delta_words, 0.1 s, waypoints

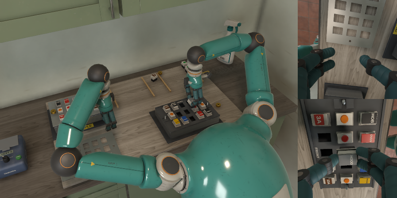R 169 835 934, 0 100 0, 41 -1 -91, 27, tips 0 -22 145, 12 22 146, -12 22 146. L -189 788 759, 0 100 0, -48 -1 88, 41, tips 0 29 146, 12 -28 147, -12 -29 146. Base. Camera 1880, -2 66 75, 100 3 0

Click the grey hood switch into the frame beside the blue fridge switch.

R down 11 near 42 cw 1 close 14t500512496i500490497m500490497 L right 0 close 1t500500500i500500500m500500500 B500500501
